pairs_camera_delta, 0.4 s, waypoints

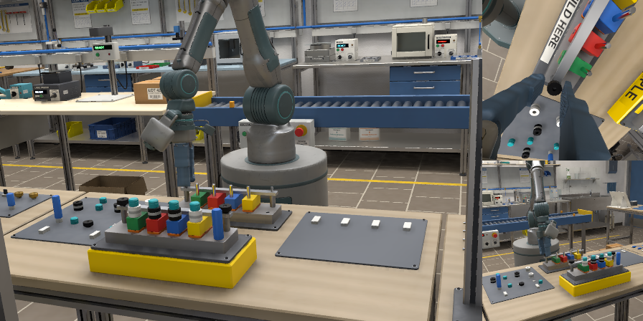R -146 55 1475, 4 99 11, -15 11 -98, 32. Base. Camera 496, -6 -97 -25

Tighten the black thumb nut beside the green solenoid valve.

position x=+11 y=-2 z=+4 rotation rx=-3.5 ry=-49.8 rz=-13.7 | base forward=+0 left=+0 turn_left=+0.0
